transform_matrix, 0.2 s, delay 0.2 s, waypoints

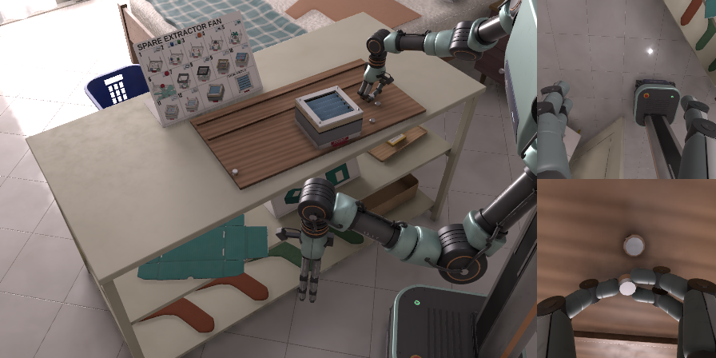R 417 -594 20, 0 0 -100, 63 78 0, 11, tips 0 -16 129, 12 12 131, -12 13 131. L 512 317 193, 0 0 -100, 0 -100 0, 126, tips 0 75 145, 12 -74 147, -12 -74 147. Base. Camera 450 1028 1214, 15 -68 -71, -98 -20 -2
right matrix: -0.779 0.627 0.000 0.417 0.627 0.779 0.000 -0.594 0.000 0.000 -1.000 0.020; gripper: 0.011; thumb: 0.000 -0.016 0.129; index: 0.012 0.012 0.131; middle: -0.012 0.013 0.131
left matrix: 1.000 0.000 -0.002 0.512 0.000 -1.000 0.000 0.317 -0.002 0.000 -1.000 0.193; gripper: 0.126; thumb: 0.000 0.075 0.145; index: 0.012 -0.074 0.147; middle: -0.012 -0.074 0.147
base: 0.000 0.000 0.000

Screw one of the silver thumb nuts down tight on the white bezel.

right matrix: -0.965 0.262 -0.001 0.443 0.262 0.965 0.000 -0.575 0.001 0.000 -1.000 0.061; gripper: 0.000; thumb: 0.000 -0.012 0.127; index: 0.012 0.009 0.129; middle: -0.012 0.009 0.129
left matrix: 1.000 0.000 -0.001 0.512 0.000 -1.000 -0.001 0.317 -0.001 0.001 -1.000 0.193
